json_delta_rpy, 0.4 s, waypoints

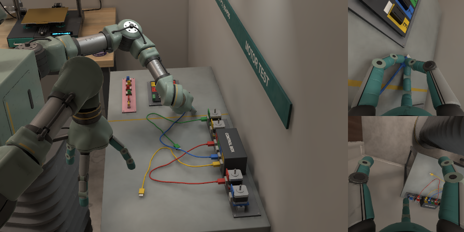R 381 -244 296, 0 0 -100, 0 100 0, 142, tips 0 -82 147, 71 41 147, -71 41 147. L 509 509 15, 16 75 -64, 13 63 77, 6, tips 0 5 145, 14 -4 145, -13 -4 145. Base. Camera 650 -931 914, -11 83 -55, 99 13 -1

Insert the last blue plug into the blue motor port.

{"right": {"position": {"x": 0.4, "y": 1.0, "z": 0.1}}, "left": {"position": {"x": -8.0, "y": -14.1, "z": 30.0}, "rotation": {"roll": -0.8, "pitch": 0.3, "yaw": -2.2}, "grip": 0.00, "thumb": {"thumb_x": 0.0, "thumb_y": -8.5, "thumb_z": -4.5}, "index": {"index_x": -17.0, "index_y": 5.0, "index_z": -9.0}, "middle": {"middle_x": 17.6, "middle_y": 6.0, "middle_z": -10.0}}}
